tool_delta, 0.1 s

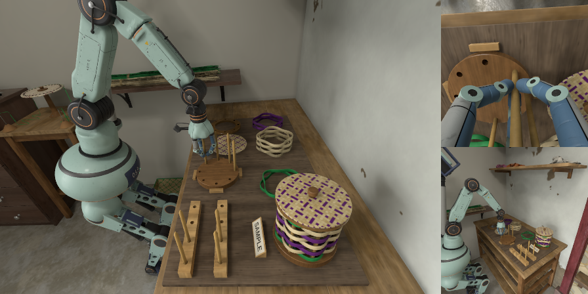R -107 499 697, 1 100 1, 57 -1 82, 5, tips 0 -9 146, 10 6 146, -9 6 147. Base. Camera 591, -5 56 82, 100 9 0

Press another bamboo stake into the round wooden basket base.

R500500506500500500495t500509496i489494493m512495494 B500500500
